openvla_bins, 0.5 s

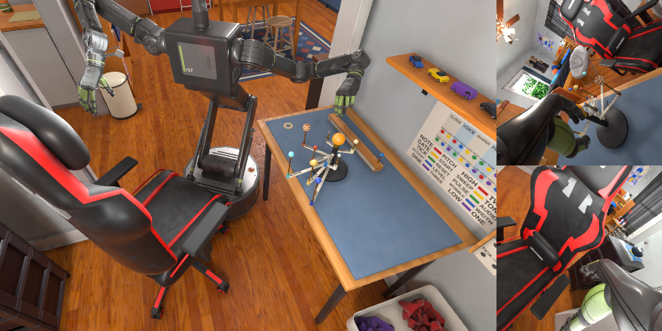R -573 -251 1062, 1 68 74, -30 70 -64, 96, tips 15 -12 123, 21 106 124, 4 106 125, -13 107 122, -28 104 102. L 392 -223 1123, 6 91 41, 66 -34 67, 28, tips 15 -25 124, 23 -68 126, 6 -68 125, -9 -40 66, -22 -39 59. Base. Camera 1604, -1 -67 -74

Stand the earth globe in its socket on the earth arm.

128 128 128 128 128 128 255 128 128 128 128 128 128 128 128 128 128 128 128 128 128 128 193 142 143 129 65 101 75 128 128 128 128 128 128 128 128 128 128 128 128 128 128 129 128 128 128
